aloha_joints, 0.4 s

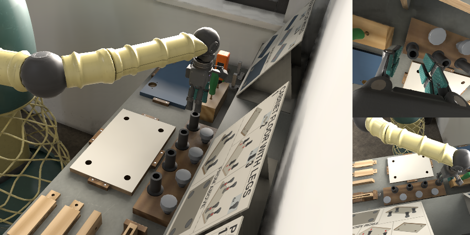R joints 100 -8 86 64 101 89 -124, 760 332 138, 1 0 -100, 27 -96 0, 54. Torso joints 549. Camera 1275 -552 894, -43 64 -63, 79 61 9
[1.751, -0.140, 1.500, 1.115, 1.768, 1.561, -2.166, 0.48, 0.549]

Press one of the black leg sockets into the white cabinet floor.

[1.698, -0.132, 1.462, 1.133, 1.733, 1.508, -2.160, 0.48, 0.549]
